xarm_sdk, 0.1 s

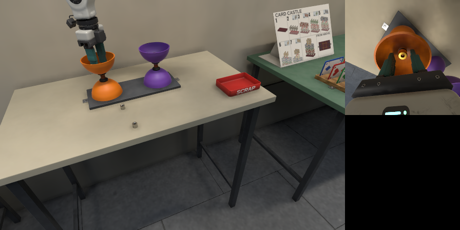R 821 334 151, 0 0 -100, 76 -65 0, 42. Base. Camera 20 346 461, 74 -27 -61, -38 -92 -5
arm.set_servo_cartesian([820.8, 334.2, 151.1, 180.0, 0.3, 49.2])
arm.set_gripper_position(376)
base.move(0.0, 0.0, 0.0)

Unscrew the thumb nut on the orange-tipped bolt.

arm.set_servo_cartesian([821.0, 334.2, 137.6, 179.9, 0.1, 49.2])
